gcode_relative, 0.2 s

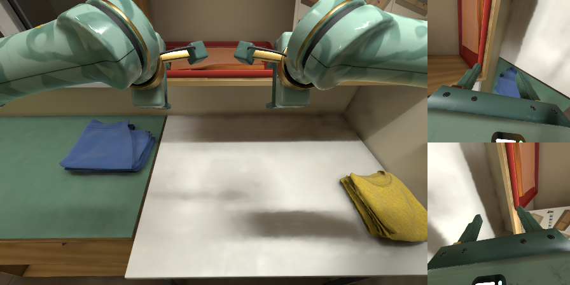R 522 -129 1159, 76 -1 -64, 64 0 76, 76. L 522 107 1158, 76 1 -65, -65 -1 -76, 76. Base. Head 0 46. Camera 152 0 1361, 70 0 -72, 0 -100 0

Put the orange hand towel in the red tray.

T1 G91 G1 X-9.8 Y-11.4 Z-22.3 A0.0 B2.1 C0.0 S77.9
T2 G91 G1 X-9.7 Y10.8 Z-22.6 A0.0 B2.1 C-0.1 S77.6
